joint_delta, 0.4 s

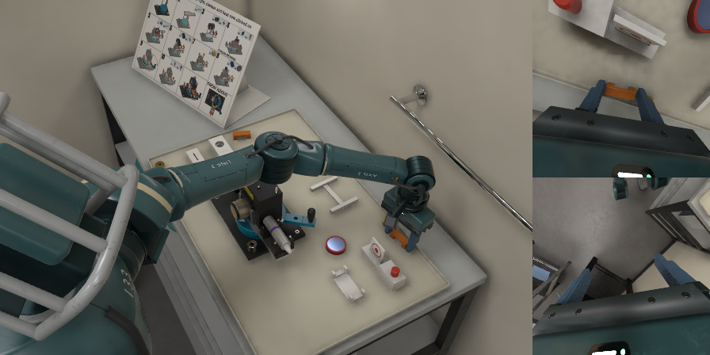R joints 132 48 -104 112 -58 96 -117, 371 -189 1168, 0 0 -100, 0 100 0, 110. L joints 75 51 -83 42 -93 81 -140, 541 524 872, -1 0 -100, -76 65 1, 56. Torso joints 412. Base. Camera 410 -349 1935, -14 68 -72, 98 21 0

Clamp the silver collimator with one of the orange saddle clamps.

L497498499498499496500500
